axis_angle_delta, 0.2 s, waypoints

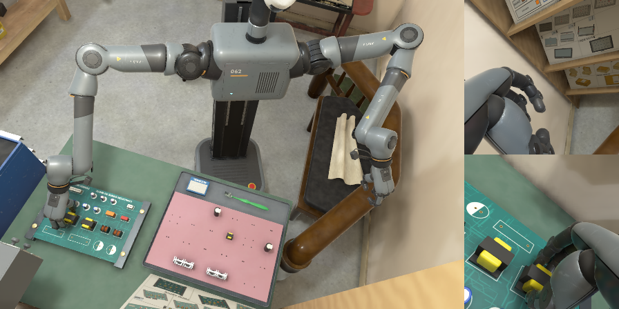R 467 -669 49, 0 1 -100, 92 -38 0, 29, tips 16 23 124, 25 68 125, 6 68 125, -13 42 57. L 512 378 183, 1 0 -100, -97 -26 -1, 11, tips 17 -28 107, 26 -65 109, 6 -44 75, -13 -40 66. Base. Camera 863 -225 1164, -48 13 -87, 11 99 8

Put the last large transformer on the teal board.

right position: 0.0 0.0 -0.1; gripper: 1.4; thumb: 0.1 1.6 -0.4; index: -0.1 -0.8 -0.2; middle: 0.0 -0.8 -0.3; ring: 0.0 -0.1 0.0
left position: 0.0 0.0 0.0; gripper: 1.1; thumb: 0.0 0.0 0.0; index: 0.0 0.0 0.0; middle: 0.0 0.0 0.0; ring: 0.0 0.0 0.0
base: 0.0 0.0 0.0
